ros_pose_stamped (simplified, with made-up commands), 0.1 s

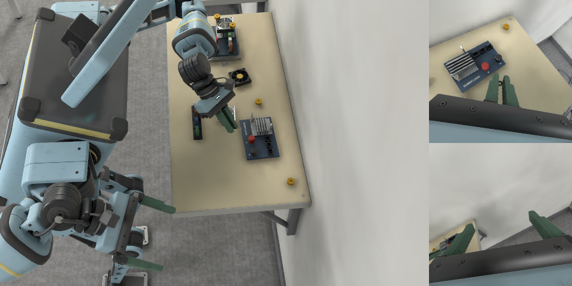R 289 -451 342, 85 -15 -51, -25 -96 -13, 110. L 471 -2 93, 46 -45 -77, -70 -71 0, 9. Base. Camera 386 -881 1272, 2 57 -82, 100 -8 -3
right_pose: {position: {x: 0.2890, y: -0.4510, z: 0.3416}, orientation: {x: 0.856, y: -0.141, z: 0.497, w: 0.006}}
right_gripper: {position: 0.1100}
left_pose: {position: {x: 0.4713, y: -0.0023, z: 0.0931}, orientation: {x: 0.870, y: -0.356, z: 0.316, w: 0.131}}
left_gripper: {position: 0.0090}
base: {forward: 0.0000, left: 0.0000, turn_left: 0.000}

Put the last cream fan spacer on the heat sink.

right_pose: {position: {x: 0.2891, y: -0.4511, z: 0.3416}, orientation: {x: 0.856, y: -0.141, z: 0.497, w: 0.006}}
left_pose: {position: {x: 0.4967, y: 0.0016, z: 0.0975}, orientation: {x: 0.895, y: -0.287, z: 0.325, w: 0.105}}
left_gripper: {position: 0.0000}
base: {forward: 0.0000, left: 0.0001, turn_left: 0.000}
